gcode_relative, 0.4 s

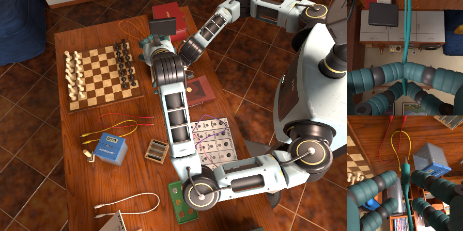R 554 -9 1016, 50 40 -77, -51 85 11, 14, tips 18 -16 129, 19 14 129, -19 16 129, -19 -16 129. L 550 -8 1282, 44 -74 -50, 86 51 0, 0, tips 19 4 110, 19 -7 110, -19 -7 129, -19 7 129. Base. Camera 334 486 1874, 14 -41 -90, -96 -27 -2

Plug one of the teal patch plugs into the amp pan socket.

T1 G91 G1 X2.5 Y2.2 Z0.3 A0.0 B0.0 C0.0 S27.5
T1 M100 (thumb) 0.0 -7.6 2.7
T1 M100 (index) 0.0 11.5 3.8
T1 M100 (middle) 0.0 10.5 3.9
T1 M100 (ring) 0.0 -9.7 3.8
